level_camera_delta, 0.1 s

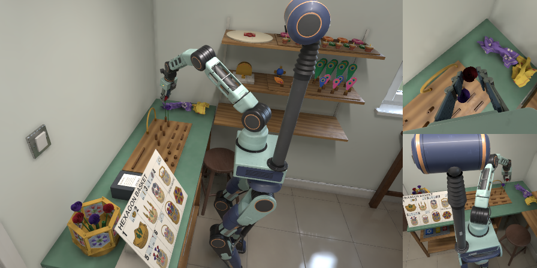R -196 769 1571, -20 89 40, 61 -21 76, 38. Base. Camera 970, 3 55 83, 100 -6 0

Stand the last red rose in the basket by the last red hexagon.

R492469467500500500494 B500500500
